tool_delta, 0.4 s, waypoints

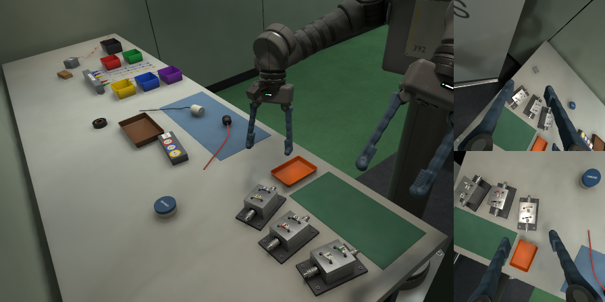R 53 508 697, -11 96 -24, -91 0 41, 90. L 210 348 377, -50 79 -36, -84 -33 43, 70. Camera 667, -7 59 80, 99 11 0

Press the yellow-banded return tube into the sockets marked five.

done
